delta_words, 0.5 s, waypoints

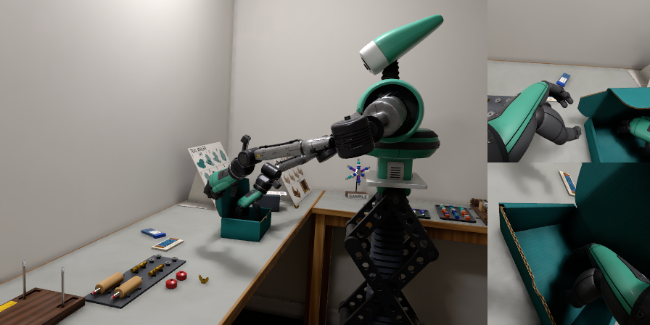R 40 472 1698, 8 99 6, -95 10 -31, 42, tips 15 18 124, 23 75 125, 7 75 125, -10 40 66, -21 39 60. L -54 314 1500, 11 75 65, 99 -9 -7, 46, tips 15 -16 125, 23 -77 126, 6 -77 126, -10 -41 66, -21 -39 60. Base. Camera 1292, 1 14 99, 100 -5 0

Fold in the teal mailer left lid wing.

R right 4 down 20 away 3 tipaway 1 tipright 2 open 11t500500500i503522500m499501500l500501499 L left 28 down 50 near 31 tipaway 10 ccw 6 tipright 5 open 1t500500500i500500500m500500500r500500500l500500500 B500500500
